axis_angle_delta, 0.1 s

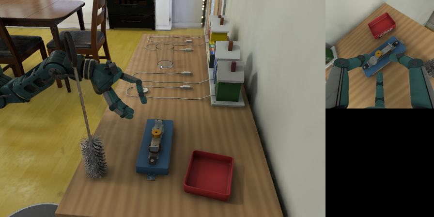R 463 -389 146, 40 -58 -71, -80 16 -58, 55, tips 0 -36 152, 31 18 152, -31 18 152. Base. Camera 177 -970 584, 46 68 -57, 83 -56 -1

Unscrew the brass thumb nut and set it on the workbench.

position: -0.4 0.8 -0.1; rotation: 0.00 0.02 1.00 0.9; index: 0.0 0.1 0.0; middle: 0.0 0.1 0.0
base: 0.9 0.0 -1.0
